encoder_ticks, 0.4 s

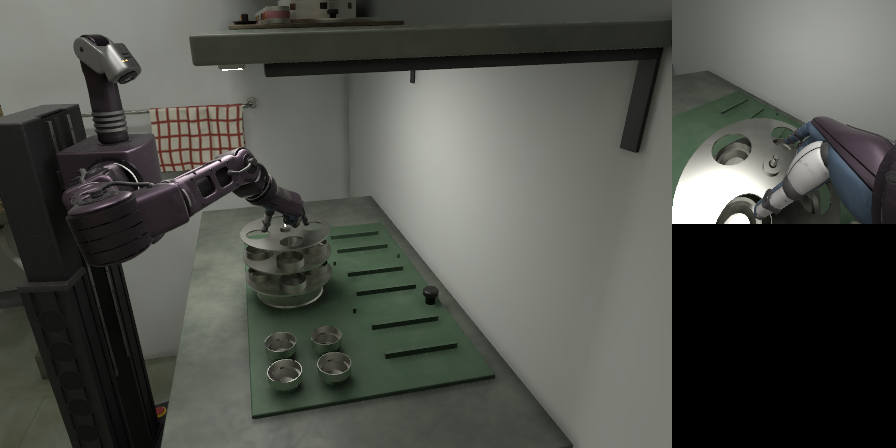R joints 111 66 -100 133 83 -53 65, 418 -105 1036, -10 37 -92, 96 27 1, 54, tips 12 -6 104, 12 84 105, 6 36 57, -8 34 50, -18 34 45. Torso joints 623. Base. Camera 499 -1017 1424, 3 92 -39, 100 -4 -3
3313,2799,910,3557,2989,1450,2782,54,12,-6,104,12,84,105,6,36,57,-8,34,50,-18,34,45,623,0,0,2048

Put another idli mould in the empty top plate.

3312,2888,919,3395,3161,1400,2380,54,13,-6,105,12,84,106,6,36,62,-8,34,55,-18,33,48,622,0,0,2048
